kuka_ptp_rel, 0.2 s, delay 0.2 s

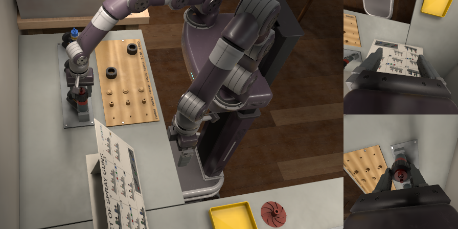R joints -19 68 -2 73 0 42 111, 547 -23 161, 0 0 -100, 100 -4 0, 49. L joints 38 1 16 124 0 39 -38, 283 365 358, 0 0 -100, 0 100 0, 94. Torso joints 875. Base. Camera 563 840 1315, -25 -51 -82, -96 22 15

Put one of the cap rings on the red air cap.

R: PTP_REL {A1 0.01, A2 0.12, A3 0.26, A4 -0.76, A5 0.10, A6 0.81, A7 21.02}
R: GRIP(43.8)
